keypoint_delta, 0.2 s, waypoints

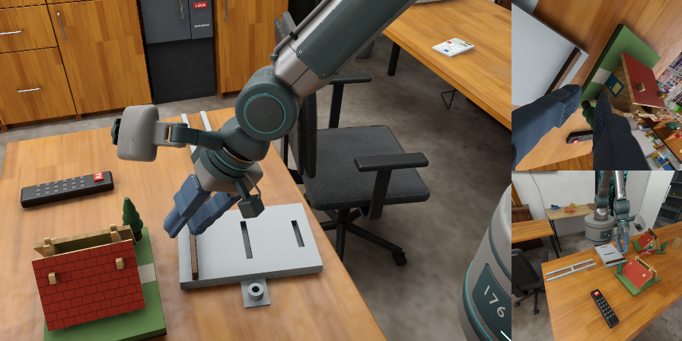R -117 498 487, -55 84 -2, -73 -49 -47, 22. Base. Camera 608, 0 63 78, 100 0 0

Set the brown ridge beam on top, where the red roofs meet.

R483494519547516475536525487 B500500500
